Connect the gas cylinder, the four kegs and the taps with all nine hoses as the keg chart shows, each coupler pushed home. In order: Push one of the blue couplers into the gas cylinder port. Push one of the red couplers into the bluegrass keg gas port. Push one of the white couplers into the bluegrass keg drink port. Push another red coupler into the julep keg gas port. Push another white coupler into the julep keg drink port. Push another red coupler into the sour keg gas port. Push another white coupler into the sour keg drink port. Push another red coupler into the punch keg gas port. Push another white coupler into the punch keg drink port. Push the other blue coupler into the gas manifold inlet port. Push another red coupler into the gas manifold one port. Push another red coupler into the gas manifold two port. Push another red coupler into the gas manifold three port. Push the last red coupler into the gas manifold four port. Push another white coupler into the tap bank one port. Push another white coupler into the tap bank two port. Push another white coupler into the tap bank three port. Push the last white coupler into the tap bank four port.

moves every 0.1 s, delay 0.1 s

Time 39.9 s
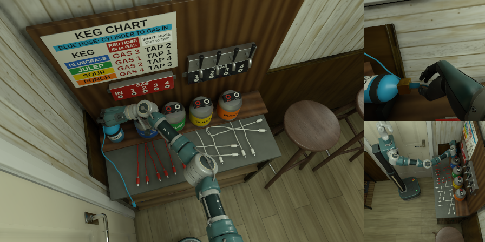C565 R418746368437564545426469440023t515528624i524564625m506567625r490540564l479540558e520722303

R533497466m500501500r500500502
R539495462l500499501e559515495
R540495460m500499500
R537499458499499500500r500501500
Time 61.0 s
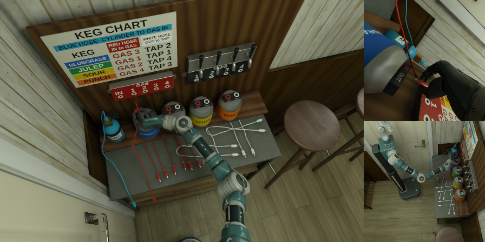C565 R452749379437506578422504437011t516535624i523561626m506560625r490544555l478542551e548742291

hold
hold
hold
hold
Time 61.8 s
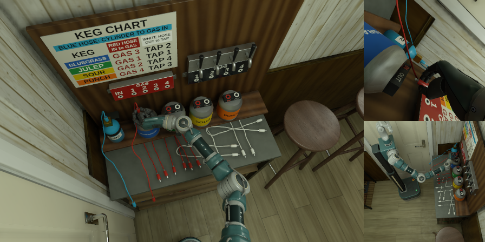C565 R452749379437506578422504437011t516535624i523561626m506560625r490544555l478542551e548742291

hold
hold
R499503498500500498500
R499506498501500497500
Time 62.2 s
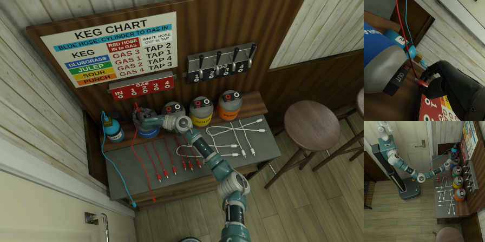C565 R452749379437507578422505437011t516535624i523561626m506560625r490544555l478542551e548742291

R499508499501500497500
R499508498501500497500
R499508498
R500508498500500499500
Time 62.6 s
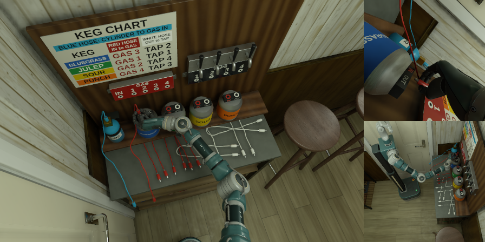C565 R452753379438509578423508437011t516535624i523561626m506560625r490544555l478542551e548742291

R500509499
R500508499499500500500
R500508498499500501500
R500508498499500502500
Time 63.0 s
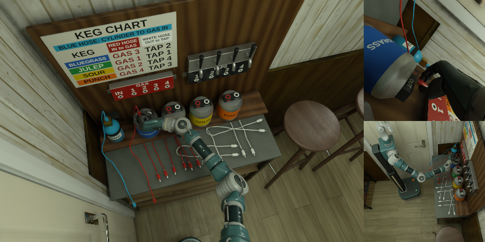C565 R452756379437509578423507437011t515535624i523561626m506560625r490544555l478542551e547743290

R500507498t501515495m499491495
Rt502517494i499493498m499490495
Rt503519492i499493497m500489494
Rt503521492i499492497m500488494
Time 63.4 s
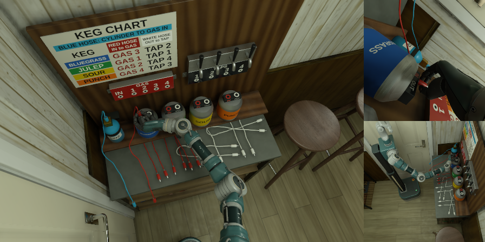C565 R452758379437508577423506437010t515535624i523561625m506560624r490544555l478542551e546744290

hold
hold
hold
hold
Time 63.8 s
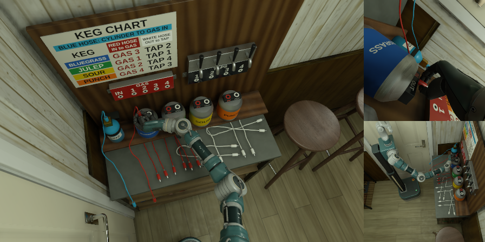C565 R452757379437508577423506437010t515535624i523561625m506560624r490544555l478542551e546744290

hold
hold
hold
hold
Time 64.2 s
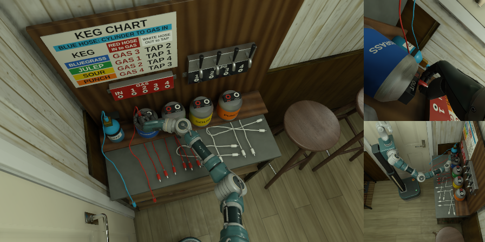C565 R452757379437508577423506437010t515535624i523561625m506560624r490544555l478542551e546744290

Rt502514496i500495499m499493497
R500501499t500503499i500499500m500498499
Rt500499500i500501500m500501500
R500499499499500499500t500499500i500501500m501501500
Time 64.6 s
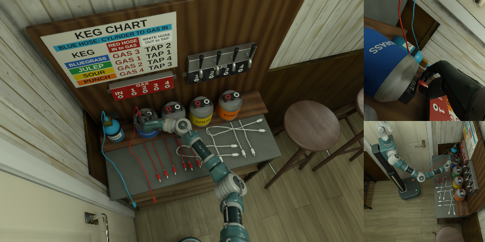C565 R452758379437509577423506437013t515534624i523562625m506561624r490544555l478542551e546744290

R500497499494500498500t500498500i500502500m500502500
R500493499488499498500i500502500
R500491499485498497500m500502500
R500490500483498497500t500498500m500501500r500499501l500500501
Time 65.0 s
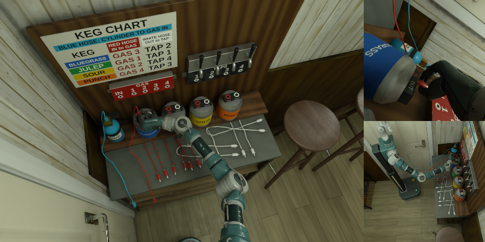C565 R452756379437524574424498435017t515532624i523564625m506563624r490544555l478542551e547740293

R499490500483498496500r500498504
R498490500483498497500t500498500m500501501l501498505
R499490500483498497500i501500500r500498506l500499503
R499491500483498497500r500499504l501497504
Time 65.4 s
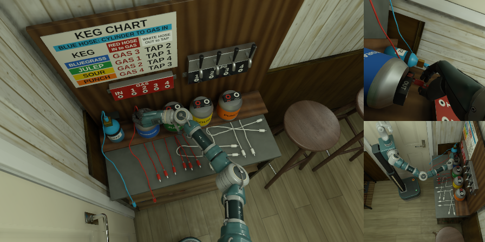C565 R452753380436543564425484436020t515530624i523564625m507564625r490541561l478540555e545732298

R499491500483498496500t500499500l501498503
R499492500483498496500i500501500r500500502
R499491500483498497500r500500502l500500502
R498492500484498497500r500500502
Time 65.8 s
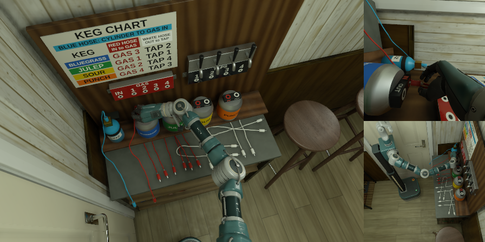C565 R452751380437560549426472439021t514529624i524565625m507564625r490540564l479538558e540725302

R499494500490499498500r500500502
R499497498496499499500r500500502l500501501
hold
hold
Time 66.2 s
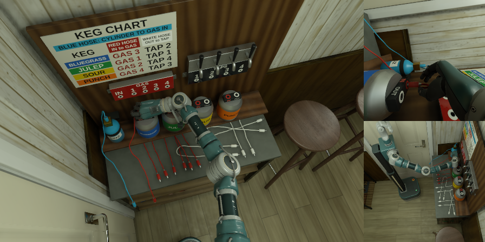C565 R451750380437564544426469440021t514529624i524565625m507564625r490540566l479539559e536722304

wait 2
Rt501504500i500495500m500495500
R500499498
R501499498i500495500m500495500
Rt500503500i500495500m500495500
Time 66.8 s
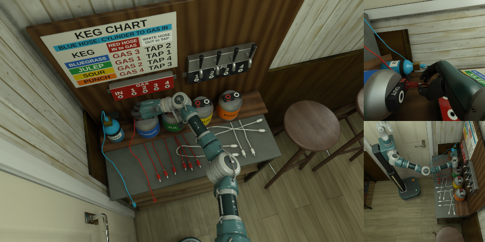C565 R451750380437564544426469440013t515532624i524561625m507560625r490540566l479539559e536722304

Rt500503500i500495500m500495500
Ri500494500m500495500
Rt500503501i500494500m500494500
Rt500499501i500494500m500494500
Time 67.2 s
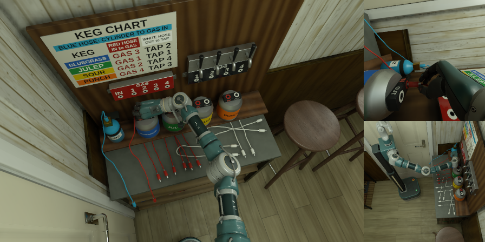C565 R452750380437564544426469440005t515535624i524555626m507555626r490540566l479539559e536722304

Rt500499500i500494499m500494499
Rt500502499
Rt500511497i499496498m499495497r500500499
Rr500500497l500500498
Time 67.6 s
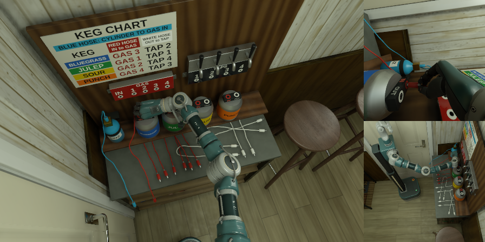C565 R452750380437564545426469440001t515534625i524549625m507551626r490540566l479539559e536721304

Rt501511497
Rr500500497l501500497
hold
hold
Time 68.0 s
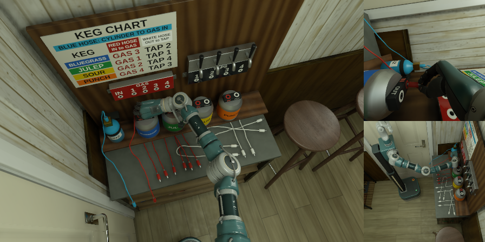C565 R452750380437564545426469440000t515535625i524550625m506552626r490540562l479539556e536721304

Rl500501499
hold
R500501498r499501499
R502502497
R502505497
R501508497
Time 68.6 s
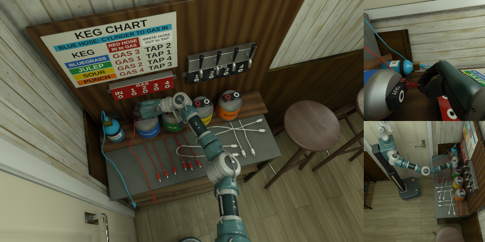C565 R452750380437563545426469440000t515536625i524550625m506552626r490541561l479540555e537722304

R500511498
R500513499
R500515499
R500517499
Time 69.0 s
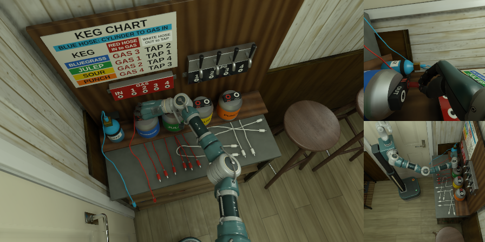C565 R453751380436562545427469440000t514536624i524550625m506552625r490541561l479540555e536722304

R500518499
R500519500
R500518500
R500514500
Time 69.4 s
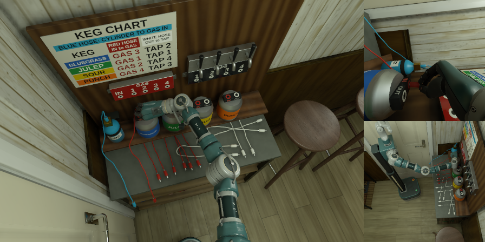C565 R453752379436562545427468439000t514536624i524550625m506552625r490541561l479540555e535722304

R499511500
R499507499
R499505499
hold
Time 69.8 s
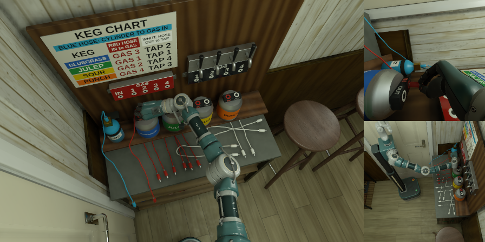C565 R453751380436563545427469440000t514536624i524550625m506552625r490541561l479540555e536722304

hold
hold
R499505498
R498504497
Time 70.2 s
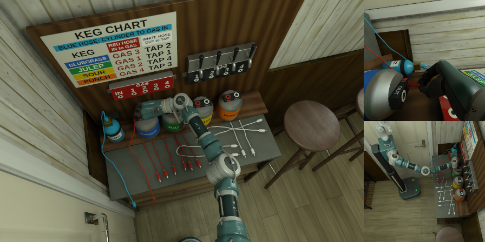C565 R453751380437563545427469440000t514536624i524550625m506552625r490541561l479540555e536722304

hold
R498505496
R499508497
R499511497
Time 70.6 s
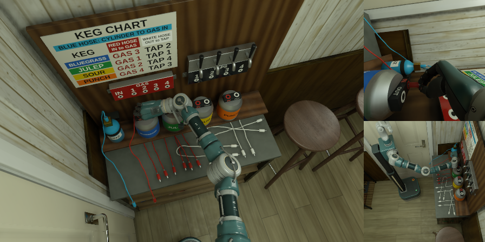C565 R452751379436563545427469440000t514536624i524549625m506552625r490541561l479540555e537722304

R500514498
R500516498
R499515499
R499516499
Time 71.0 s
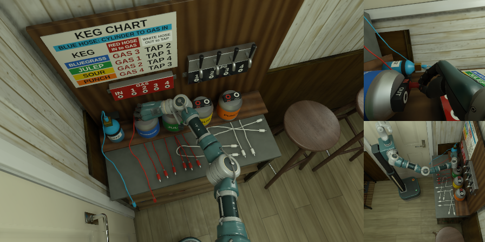C565 R452753379436562545427468440000t514536624i524550625m506552625r490541561l479540555e536723303

R499517499
hold
R499514499
R499511499
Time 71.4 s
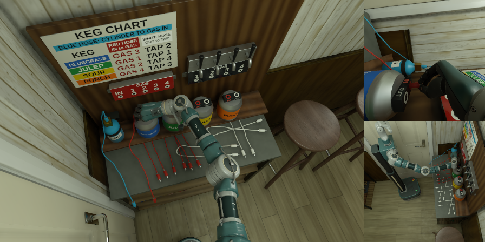C565 R452753379436562545427468440000t514536624i524550625m506552625r490541561l479540555e535723303

R499507499
R499504499
R499504499
hold
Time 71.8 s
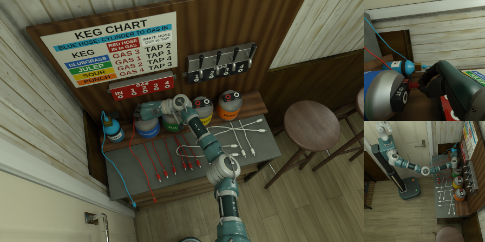C565 R452752379437563545427469440000t514536624i524550625m506552625r490541561l479540555e536723303

R500504498
hold
hold
R500503499
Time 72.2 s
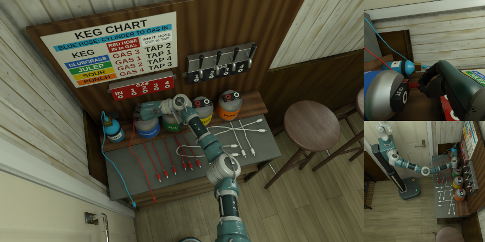C565 R452752379437563545427469440000t514536624i524550625m506552625r490541561l479540555e537723303

R499502499t501504498i500502500m500500499r500500501l500499501
R499501499t501496500i500510501m500509500r500499503l500499503
R500500498t501491500i500516501m500514500l500499504
R504500493t500490500i500516500m500514500r500499503
R511498485r500500502
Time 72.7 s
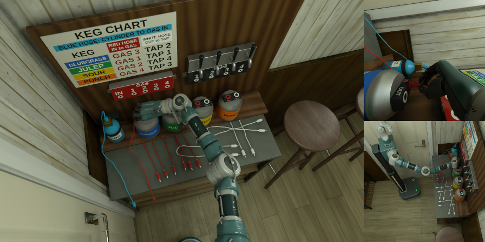C565 R452753379437564544426469440016t515531624i524561626m506562625r490540564l478539559e538723303

R521497477t500497500i500504500m500503500
R528497471e545513487
R532496466e549511483
R534495464
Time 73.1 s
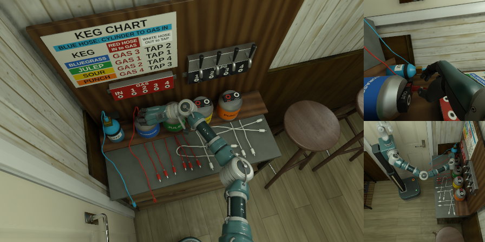C565 R461752370437564545426469440027t515526624i524568626m506568625r490540566l478539560e557728298

R535494466
R534495468
R528495474
R521496480
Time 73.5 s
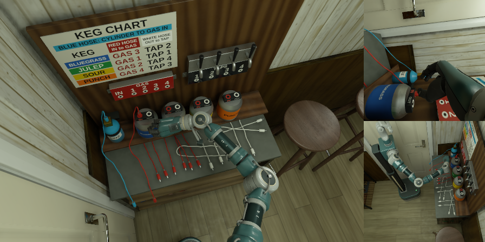C565 R476750355437564545426470440026t515526624i524568626m506568625r490540566l478539560e576726289

R511498489
hold
R499500498
hold
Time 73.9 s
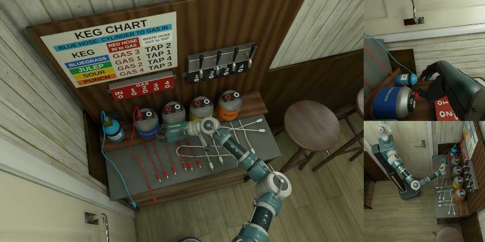C565 R479749353437564545426469440026t515526624i524568626m506568625r490540566l478539560e579725287

R500499498
B500496498
B501490496
B501483493
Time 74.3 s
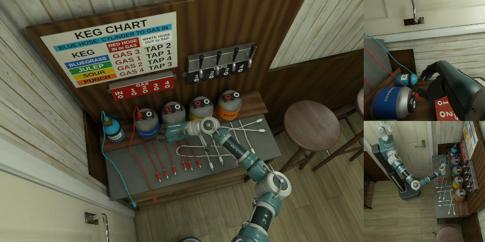C565 R481749353437564545426469440026t515526624i524568626m506568625r490540566l478539560e581725288

B501476490
B501469486
B501463484
B501459482
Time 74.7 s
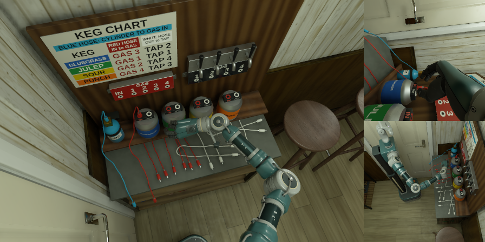C565 R494749359439564547424469442026t515526624i524568626m506568625r490540566l478539560e595725291

B501455481
B501453480
B501451479
B501450478
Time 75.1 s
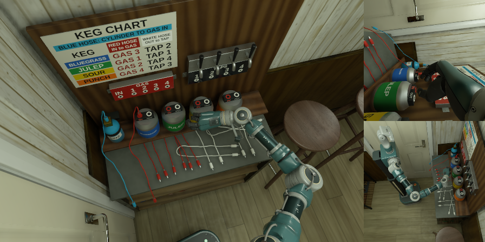C565 R523749370442564550421469447026t515526624i524568626m506568625r490540566l478539560e617725295

B502450478
B502451479
B501454480
B501457481
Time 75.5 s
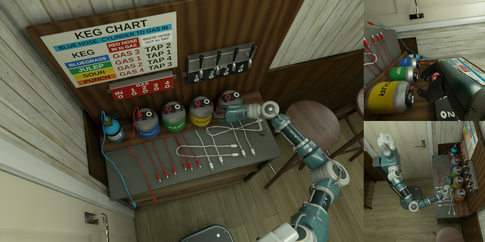C565 R552749379445564554418469452026t515526624i524568626m506568625r490540566l478539560e640725298

B501462483
B501467486
B501473489
B501479491
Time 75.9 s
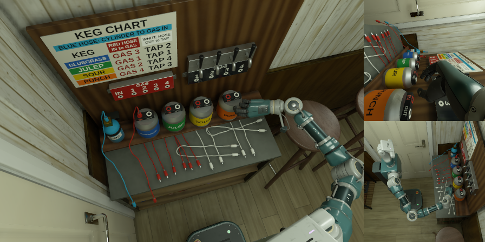C565 R570749383447564556416469455026t515526624i524568626m506568625r490540566l478539560e657725300

B500486494
hold
hold
hold
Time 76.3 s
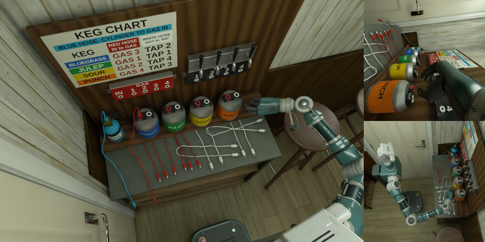C565 R577749384448563557415469457026t515526624i524568626m506568625r490540566l478539560e661725300

hold
hold
hold
hold
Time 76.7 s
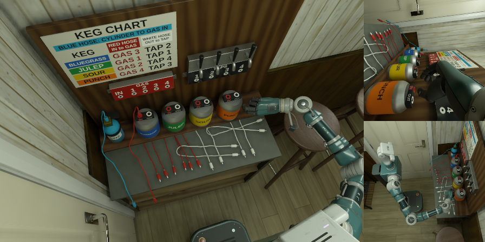C565 R577749384448564557415469457026t515526624i524568626m506568625r490540566l478539560e661725299

hold
hold
R503503493500496503500
R508508487499492506500
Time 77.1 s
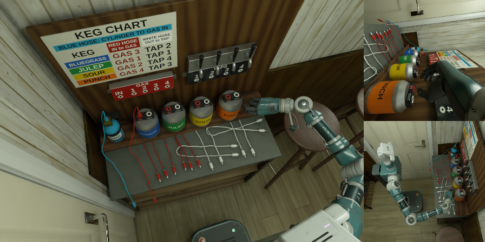C565 R577749384446563556417468455026t515526624i524568626m506568625r490540566l478539560e661726299

R513513482498488508500
R516516479497485509500
R517519475495484509500
R518521472493484507500
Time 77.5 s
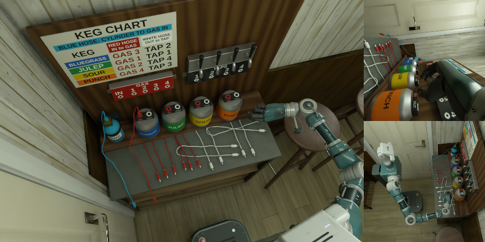C565 R583756375429557541431456442026t515526624i524568626m506568625r490540566l478539560e661730297

R519524469491485503500
R519525469489487498500
R516522472488491492500
R512517478488496487500
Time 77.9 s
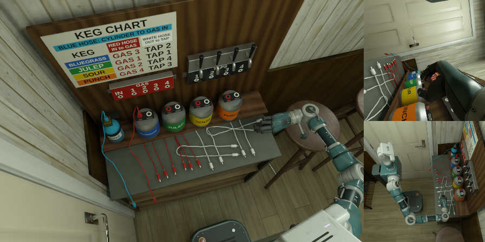C565 R591766363424562520441448438026t515526624i524568626m506568625r490540566l478539560e661731295

R507512484489500484500
R504509488490502482500
R502506492492504482500
R501506493492505483500
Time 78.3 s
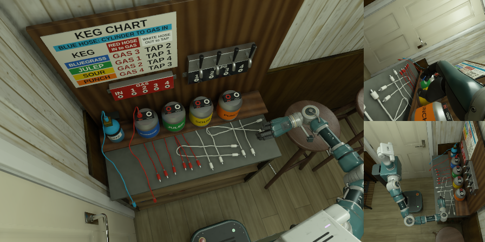C565 R594771357444582510426457448026t515526624i524568626m506568625r490540566l478539560e665726294

R500506494493505483500
R500508494493505483500
R500511495493505482500
R500515495493505482500
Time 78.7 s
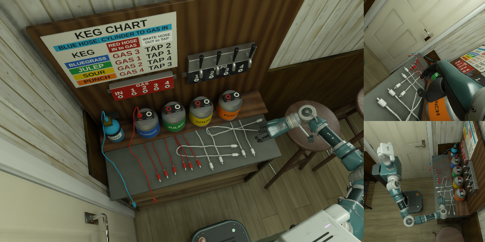C565 R595775355463593505415469457026t515526624i524568626m506568625r490540566l478539560e666722296

R499519496493505483500
R499524496493505483500
R499533497493505483500
R499541499494505484500
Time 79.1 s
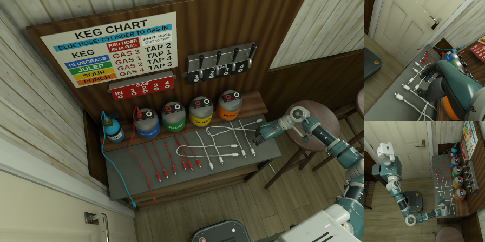C565 R596788354490599495406489467026t515526624i524568626m506568625r490540566l478539560e662724299

R498548500495504486500
R498549501496503489500
R499542501498502493500
R499532500499501496500
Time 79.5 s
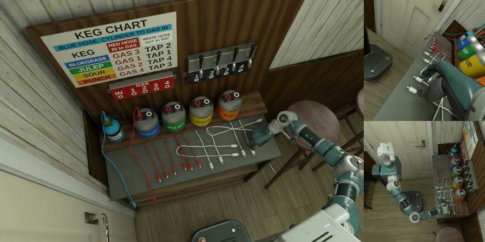C565 R596807355503599489404499471026t515526624i524568626m506568625r490540566l478539560e654731303

R499517500
hold
hold
hold
hold
